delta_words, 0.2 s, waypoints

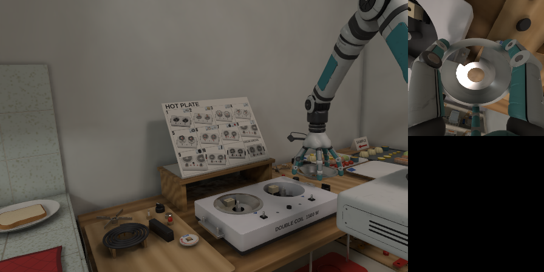R 416 335 1012, 0 100 0, 100 0 6, 154, tips 0 -86 147, 81 -27 147, 50 68 147, -50 68 147, -81 -27 147. Base. Camera 446, -1 18 98, 100 5 0

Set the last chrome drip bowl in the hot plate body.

R left 90 up 20 near 50 cw 32 close 15t500511503i482508504m488483504r511485504l518509504 B500501500
